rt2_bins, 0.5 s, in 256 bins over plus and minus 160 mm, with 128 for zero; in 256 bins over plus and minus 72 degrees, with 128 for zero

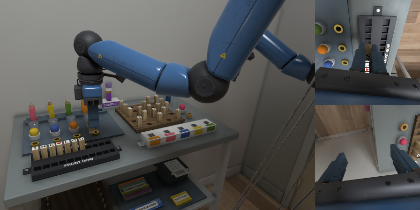R 455 -85 1028, 17 6 -98, -1 100 6, 94. L 406 500 954, 0 0 -100, -99 17 0, 14. Base. Camera -182 630 1255, 79 -47 -38, -49 -87 6

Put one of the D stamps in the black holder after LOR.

0 128 128 128 128 128 128 0 126 134 101 128 128 142 254 128 128 128
